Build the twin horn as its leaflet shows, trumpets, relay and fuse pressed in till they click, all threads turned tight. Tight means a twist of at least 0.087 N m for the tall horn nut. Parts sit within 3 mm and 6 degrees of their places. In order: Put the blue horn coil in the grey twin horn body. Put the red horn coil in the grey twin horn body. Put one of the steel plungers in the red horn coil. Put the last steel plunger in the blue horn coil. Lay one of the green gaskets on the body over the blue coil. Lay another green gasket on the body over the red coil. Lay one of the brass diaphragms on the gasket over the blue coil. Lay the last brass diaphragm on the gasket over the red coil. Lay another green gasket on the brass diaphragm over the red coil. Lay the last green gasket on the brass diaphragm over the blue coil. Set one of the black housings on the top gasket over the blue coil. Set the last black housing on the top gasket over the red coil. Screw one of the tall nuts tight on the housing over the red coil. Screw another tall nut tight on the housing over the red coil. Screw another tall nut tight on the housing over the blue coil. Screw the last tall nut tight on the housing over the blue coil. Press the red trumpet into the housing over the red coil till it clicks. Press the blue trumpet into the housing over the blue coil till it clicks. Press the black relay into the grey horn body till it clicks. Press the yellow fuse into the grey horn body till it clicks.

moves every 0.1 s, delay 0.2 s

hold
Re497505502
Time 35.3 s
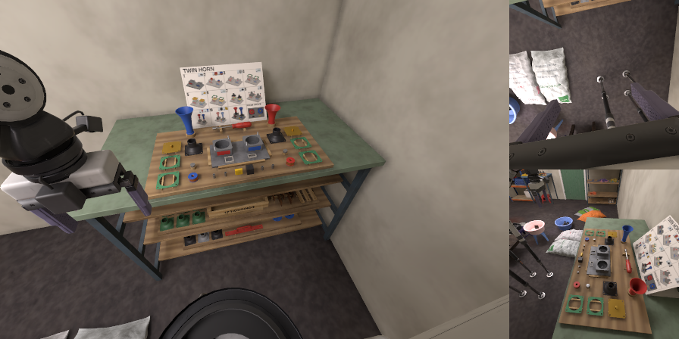C545 R439574297500600501596499527110e424539212 E484545

Re492512505
Re492512506
hold
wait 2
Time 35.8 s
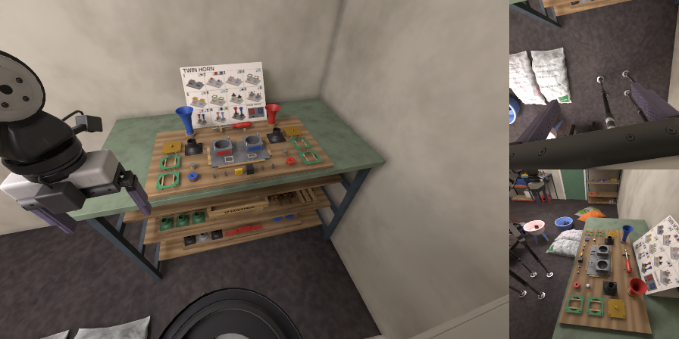C545 R439574297501600500596499527110e421543213 E484545

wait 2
B502499500
B510497499
B522493497
B535488496
B545484495
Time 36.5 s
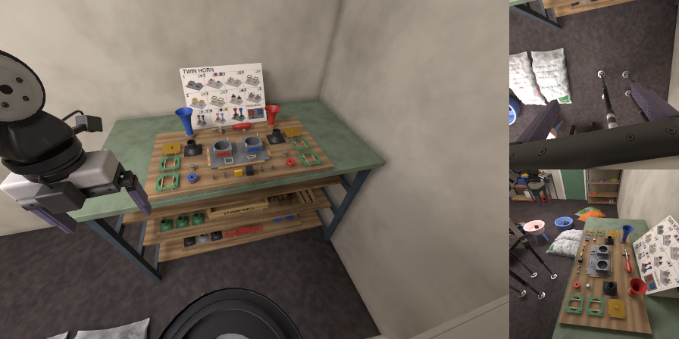C544 R439573298501600501596499527110e421543213 E484545

B553482494
B558481493
B560480493
B557480493
B552482494
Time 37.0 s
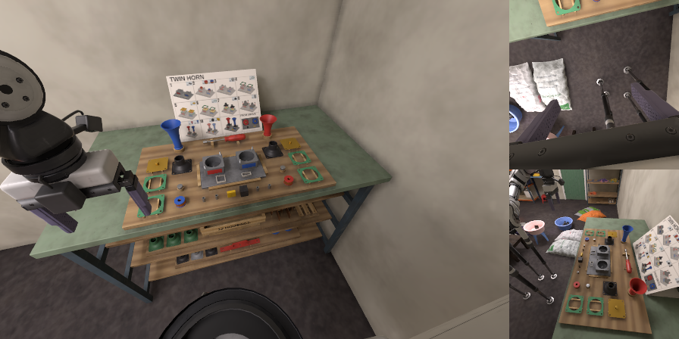C545 R439573297501600501596499527110e421543210 E484545

B545485495
B535488496
B522492497
B509497499
hold
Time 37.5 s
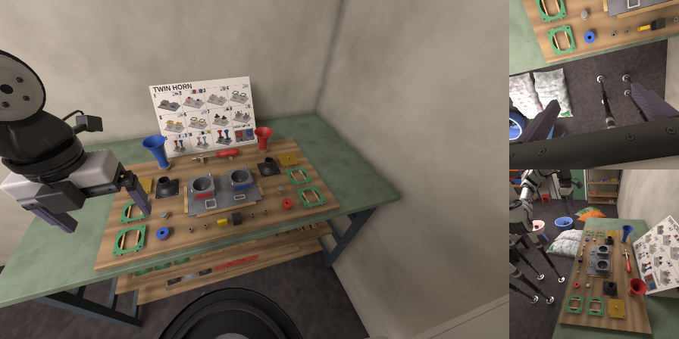C545 R439574297501600500596499527110e421543213 E484545

hold
hold
hold
hold
hold
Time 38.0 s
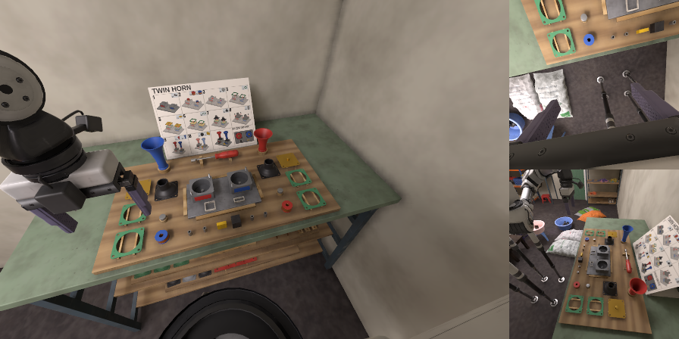C545 R439573297501600500596499527110e421543213 E484545

E507503
E526513
E550524
E564531
E556527
hold
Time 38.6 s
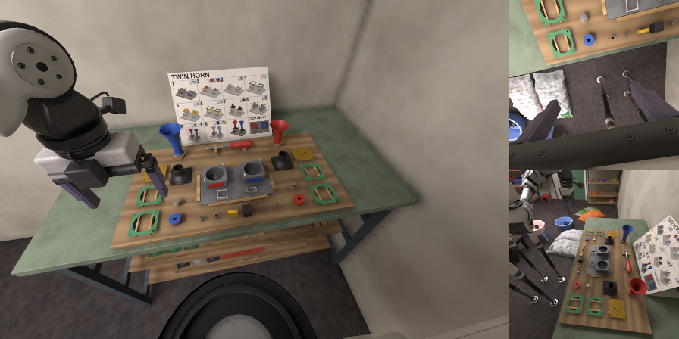C548 R448572306501600500599499515110e420542225 E491548

hold
hold
hold
hold
hold
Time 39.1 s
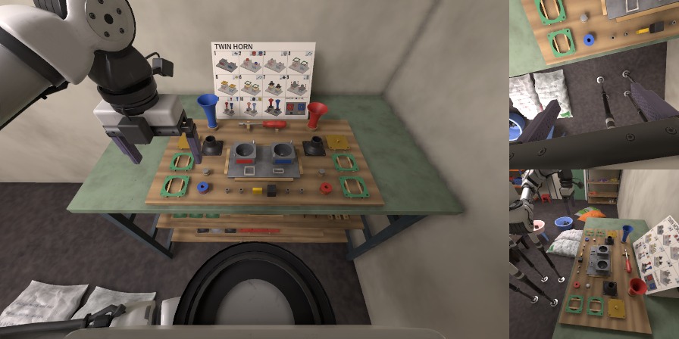C552 R460571315501600500600499499110e419540239 E500552

hold
R502500511500496500460
R503501524500492500460
R505508536500488500460
R505517541500486500460
R505530537500487501460e498504533
R504542528501490501473e495514525
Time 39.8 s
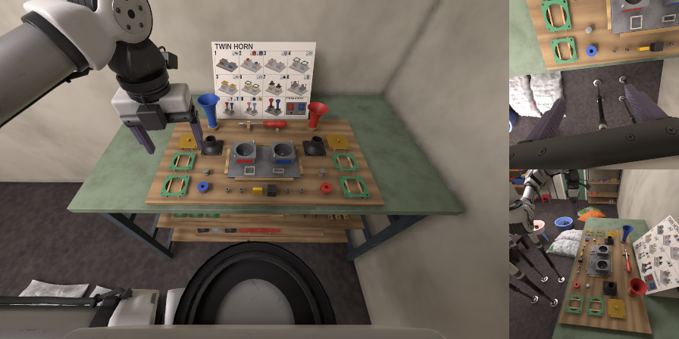C552 R462575328501600500599499515077e420536251 E500552

R502550516501495500500e493519513
R500553506
R500554501
R500554501501499500500
R500552501
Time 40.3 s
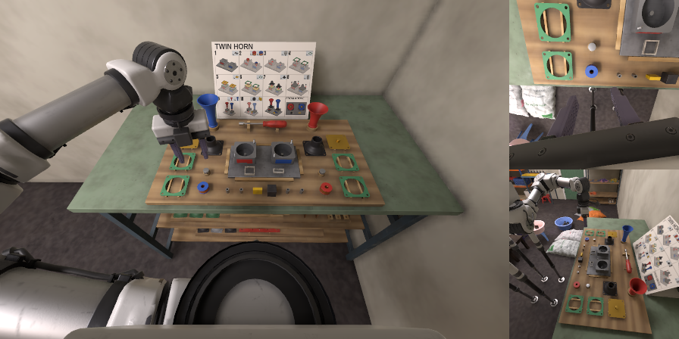C552 R463598336500600500597500524050e418544259 E500552

R500547500
R500536499
R500524500
R500512500
hold
